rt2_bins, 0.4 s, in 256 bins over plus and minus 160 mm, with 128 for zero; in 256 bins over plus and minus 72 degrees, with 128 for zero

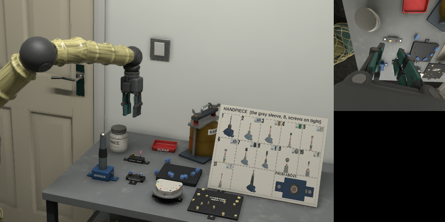R 751 -58 225, 2 -6 -100, 81 -59 5, 34. Base. Camera 562 -1902 896, 17 93 -34, 99 -16 5

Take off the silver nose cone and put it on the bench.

0 105 95 154 129 127 100 176 128 128 128
